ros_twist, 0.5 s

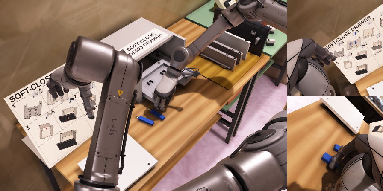R 584 -42 30, 5 0 -100, -3 100 0, 29, tips 15 28 134, 25 74 135, 6 72 135, -10 43 72. L 544 397 428, 0 0 -100, -100 0 0, 104, tips 9 10 133, 25 -112 135, 7 -113 135, -11 -113 131. Base. Camera 66 668 976, 47 -52 -71, -74 -67 0

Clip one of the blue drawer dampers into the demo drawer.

right_twist: {linear: {x: -0.004, y: 0.077, z: 0.004}, angular: {x: 0.00, y: 0.00, z: 0.00}}
right_gripper: {position: 0.030}
right_thumb: {thumb_x: 0.000, thumb_y: 0.000, thumb_z: 0.000}
right_index: {index_x: 0.000, index_y: 0.000, index_z: 0.000}
right_middle: {middle_x: 0.000, middle_y: 0.004, middle_z: -0.001}
right_ring: {ring_x: 0.000, ring_y: 0.000, ring_z: 0.000}
left_twist: {linear: {x: 0.000, y: 0.001, z: 0.000}, angular: {x: 0.00, y: 0.00, z: 0.00}}
left_gripper: {position: 0.104}
left_thumb: {thumb_x: 0.000, thumb_y: 0.000, thumb_z: 0.000}
left_index: {index_x: 0.000, index_y: 0.000, index_z: 0.000}
left_middle: {middle_x: 0.000, middle_y: 0.000, middle_z: 0.000}
left_ring: {ring_x: 0.000, ring_y: 0.000, ring_z: 0.000}
cmd_vel: {linear: {x: 0.000, y: 0.000}, angular: {z: 0.000}}
